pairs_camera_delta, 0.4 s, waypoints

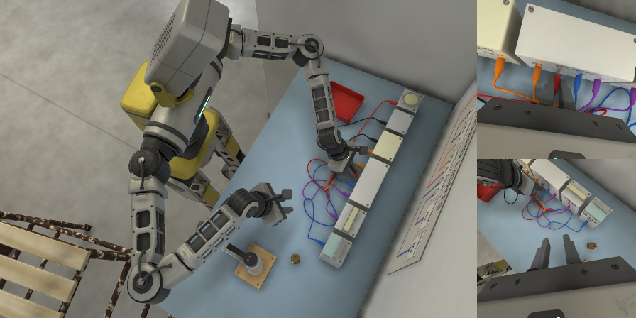R 137 133 1058, 61 11 79, 40 82 -42, 27. L 399 48 1269, 55 55 63, -51 82 -27, 11. Base. Camera 1274, -14 -39 -91

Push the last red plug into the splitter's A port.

R: position x=+0 y=+0 z=+0 | L: position x=+17 y=+7 z=-11 rotation rx=-1.0 ry=+1.6 rz=-0.4 grip=-11 | base forward=+0 left=+0 turn_left=+0.0
